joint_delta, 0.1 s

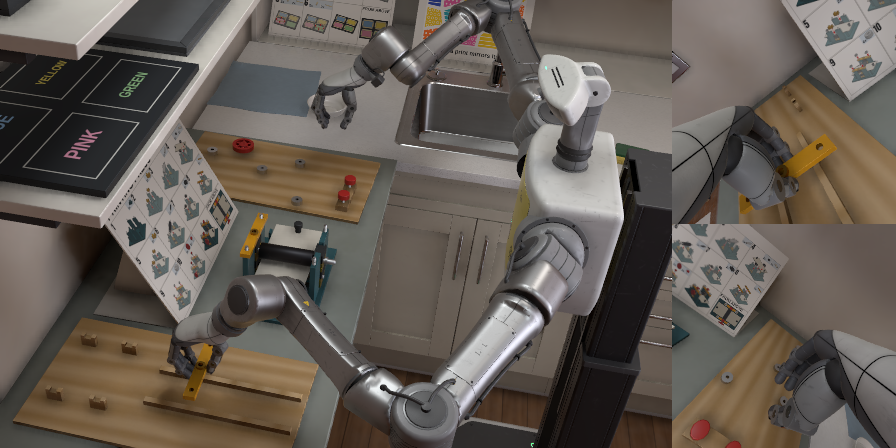R joints 102 91 -95 136 70 -63 74, 570 -298 212, 0 0 -100, 100 0 0, 28, tips 15 29 134, 24 72 136, 7 72 135, -11 73 131. L joints 39 72 -33 110 57 -69 42, 671 416 82, 0 0 -100, -100 2 0, 16, tips 16 -33 134, 24 -65 135, 6 -65 135, -11 -64 131. Torso joints 728. Base. Camera 282 1447 1235, 12 -79 -60, -98 -19 6

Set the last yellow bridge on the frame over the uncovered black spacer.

R500500500500500500500501t500500500m500500500r500500500 L539505507560516432551485t503473490i498516494m500508497r499504498 B500500500
